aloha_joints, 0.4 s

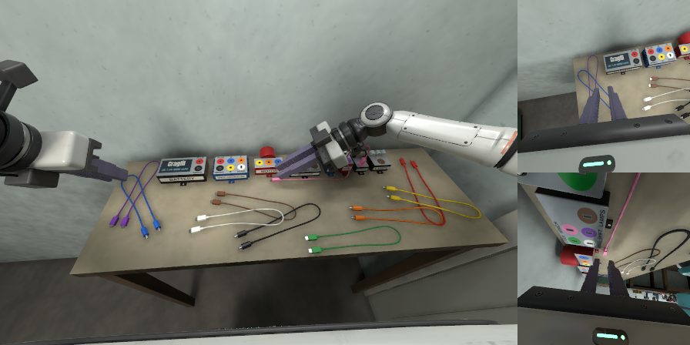R joints 79 48 -94 87 135 -53 104, 498 -82 929, -3 79 -61, -100 -4 0, 21. L joints 134 77 -121 139 81 -77 62, 411 291 1034, 47 0 -88, 0 -100 -1, 21. Torso joints 374. Base. Head -2 50. Camera 147 -3 1339, 65 -3 -76, -4 -100 0
[2.341, 1.336, -2.116, 2.419, 1.409, -1.348, 1.079, 0.16, 1.382, 0.835, -1.642, 1.512, 2.357, -0.926, 1.811, 0.16, 0.374, 0.000, 0.000, 0.000, -0.040, 0.869]

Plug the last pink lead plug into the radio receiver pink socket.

[2.340, 1.336, -2.116, 2.420, 1.407, -1.347, 1.080, 0.16, 1.362, 0.816, -1.669, 1.491, 2.362, -0.901, 1.779, 0.16, 0.375, 0.000, 0.000, 0.000, -0.040, 0.868]
